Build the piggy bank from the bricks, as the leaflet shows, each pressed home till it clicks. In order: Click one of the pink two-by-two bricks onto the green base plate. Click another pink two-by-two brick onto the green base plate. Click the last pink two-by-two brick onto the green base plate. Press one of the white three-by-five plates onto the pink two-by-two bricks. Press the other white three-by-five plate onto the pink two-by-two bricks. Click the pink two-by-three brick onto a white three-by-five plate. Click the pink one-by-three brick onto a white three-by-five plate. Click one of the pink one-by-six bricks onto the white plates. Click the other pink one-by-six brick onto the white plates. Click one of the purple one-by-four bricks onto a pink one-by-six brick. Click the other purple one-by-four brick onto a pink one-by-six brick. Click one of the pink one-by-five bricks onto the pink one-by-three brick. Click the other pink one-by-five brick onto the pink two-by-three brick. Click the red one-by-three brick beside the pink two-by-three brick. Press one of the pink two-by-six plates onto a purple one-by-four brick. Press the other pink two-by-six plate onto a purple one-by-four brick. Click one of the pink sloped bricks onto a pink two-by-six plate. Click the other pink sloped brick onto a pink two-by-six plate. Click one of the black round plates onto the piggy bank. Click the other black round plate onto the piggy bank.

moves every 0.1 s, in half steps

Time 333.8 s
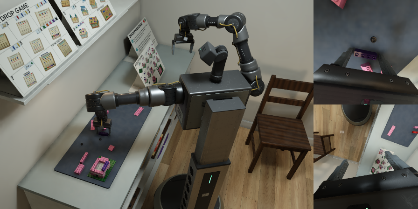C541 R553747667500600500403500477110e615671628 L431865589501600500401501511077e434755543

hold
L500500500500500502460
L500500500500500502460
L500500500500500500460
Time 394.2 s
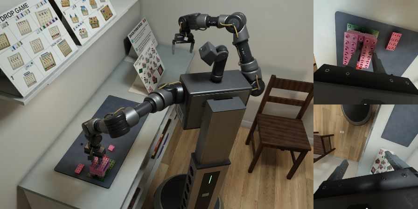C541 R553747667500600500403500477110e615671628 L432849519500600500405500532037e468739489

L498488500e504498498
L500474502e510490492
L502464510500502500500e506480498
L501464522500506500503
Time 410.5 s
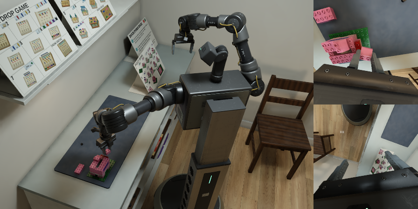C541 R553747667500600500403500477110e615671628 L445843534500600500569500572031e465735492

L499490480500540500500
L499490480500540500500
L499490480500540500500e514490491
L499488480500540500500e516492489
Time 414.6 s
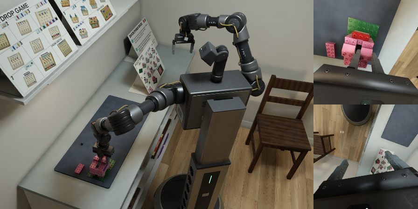C541 R554747667500600500403500477110e615671628 L444846518500600500595500468031e473732486

L500502500500500500506
hold
hold
L502498502
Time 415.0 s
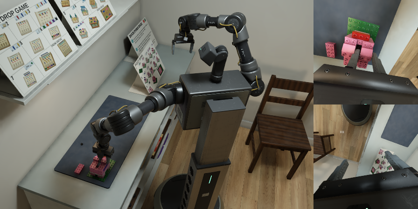C541 R553747667500600500403500477110e615671628 L444846518500600500595500469037e473732486

L502488500
L500476502
L498466508
L497464516500502500497
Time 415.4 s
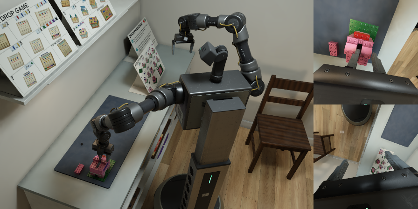C541 R553747667500600500403500477110e615671628 L443841519500600500595500468037e474729487

L493480532
L488500546500500500495e469510519
L482516565500502500500e451526530
L477524579500502500496e438530544
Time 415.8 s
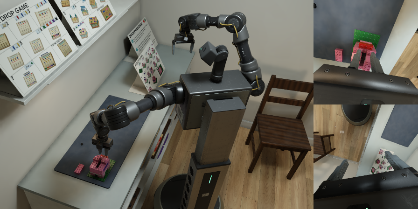C541 R553747667500600500403500477110e615671628 L441841530500600500594500467025e468730491

L477530591e428536557
L475530597500502500500e428540565
L474530603500504500500e427542573
L474530603500504500500e431542582
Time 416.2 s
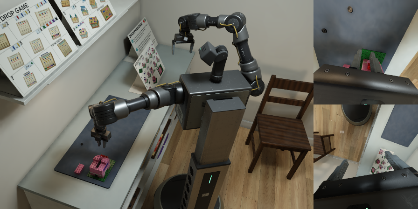C541 R553747667500600500403500477110e615671628 L435848551500600500594500465025e453738504

L474530601e439542582
L475530597500502500500
L477526589
L481524579500504500500
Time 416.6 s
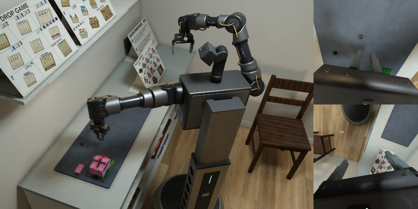C541 R553747667500600500403500477110e615671628 L430854570501600500593499464025e441745522

L486522562
L488518546
L491518530
L495516516
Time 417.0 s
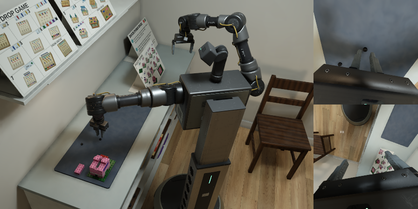C541 R553747667500600500403500477110e615671628 L428858579501600499593499463025e437750532

L500514506
L500508502
L500504500
hold
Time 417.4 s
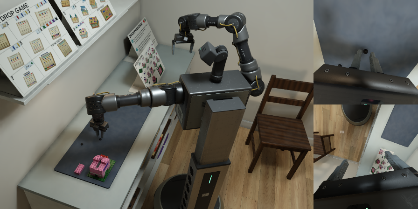C541 R553747667500600500403500477110e615671628 L428860580500600500593499463025e436750534

hold
hold
L500512500
L502522498
L502524498
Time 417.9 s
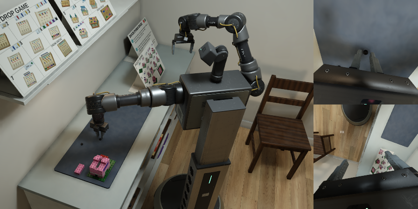C541 R553747667500600500403500477110e615671628 L428862579500600500593499463025e436751535

L502518500
L502510500
L500504500
L500500500
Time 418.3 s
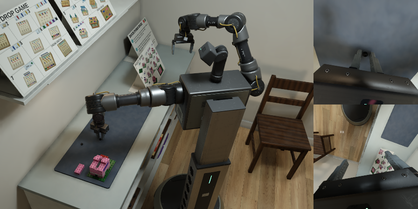C541 R553747667500600500403500477110e615671628 L428865579500600500593499463025e435752537

L500500500500500502475
hold
hold
hold
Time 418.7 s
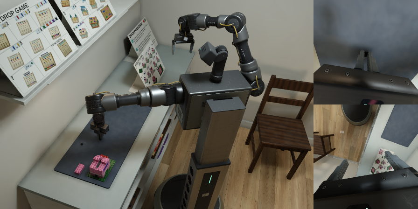C541 R553747667500600500403500477110e615671628 L428865579500600500593500463009e435752537

hold
hold
L502496500
L500486500
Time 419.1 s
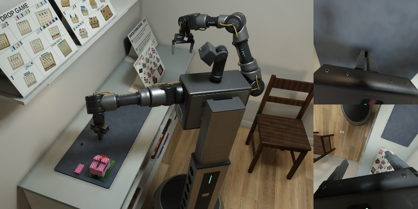C541 R553747667500600500403500477110e615671628 L428864579500600500593500463008e435752536

L500476498
L502462492
L505454484
L507460468
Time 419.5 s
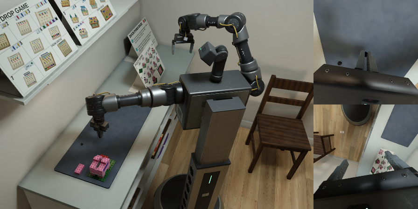C541 R553747667500600500403500477110e615671628 L428856577499600500593501463008e437749531

L510472454500498500500e520484449
L512476438e528484435
L515476422500498498500
L517474409500498498500
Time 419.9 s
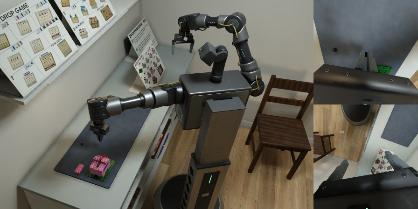C541 R553747667500600500403500477110e615672628 L431851563500600500593500464008e443745519

L517470403500496500500
L520468401500496500500e559462420
L520468401500496500500e563464424
L517472411e558468438
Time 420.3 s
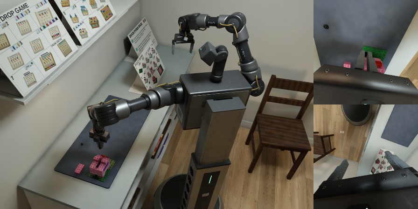C541 R553747667500600500403500477110e615671628 L435845543500600500594500467008e455737502

L513478422500498500500e554472448
L510484438
L508490454500498500500
L505500470
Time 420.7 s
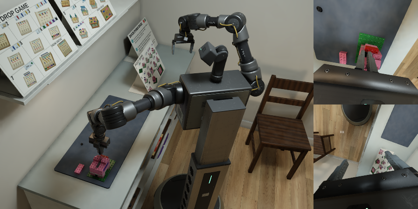C541 R553747667500600500403500477110e615671628 L437842531499600500595501468008e464732494

L503508484
L502510494
L500508498
hold
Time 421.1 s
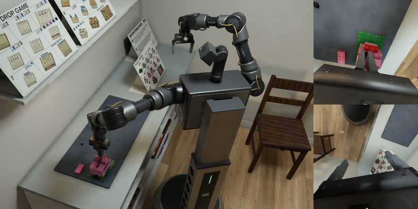C541 R553747667500600500403500477110e615671628 L437844529500600500595500468008e465732493

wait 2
L500502498
hold
L500502498
L500502498
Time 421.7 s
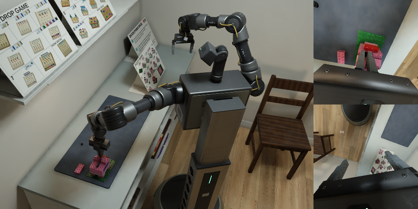C541 R553747667500600500403500477110e615671628 L437844529500600500595500468008e465733493

L500504498
L500504500
L500508502
L500512500
